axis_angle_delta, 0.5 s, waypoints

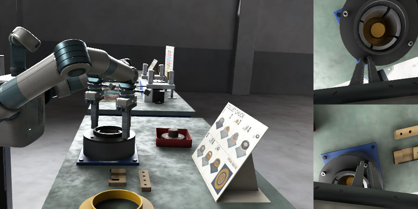R 555 -64 116, 0 1 -100, -18 -98 -1, 11. L 388 51 117, 0 0 -100, -6 -100 0, 11. Base. Camera 756 -1365 520, -6 98 -20, 100 7 5

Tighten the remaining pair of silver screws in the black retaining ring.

right position: 0.0 0.0 0.0; rotation: 0.00 0.00 -1.00 65.0; gripper: 0.0
left position: 0.0 -0.1 -0.1; rotation: 0.00 0.00 -1.00 64.7; gripper: 0.0
base: 0.0 0.0 0.0
